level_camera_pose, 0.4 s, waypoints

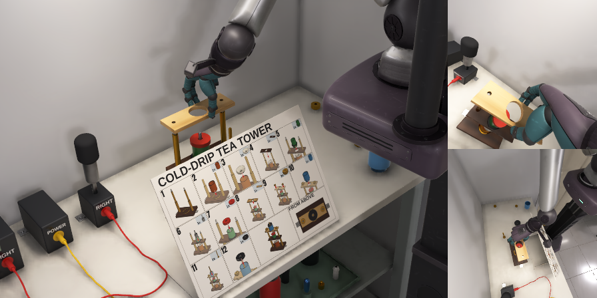R -91 894 1392, 0 100 -1, -63 0 77, 51, tips 16 14 124, 24 80 125, 6 80 125, -10 43 56, -22 42 51. Base. Camera 1170, -3 59 81, 100 5 0
R477723598500600499437500577051t500500500i500500500m500500500r500500500l500500500 B500500500

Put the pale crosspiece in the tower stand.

R477726598499600499436500577037t503543486i498476495m500479494
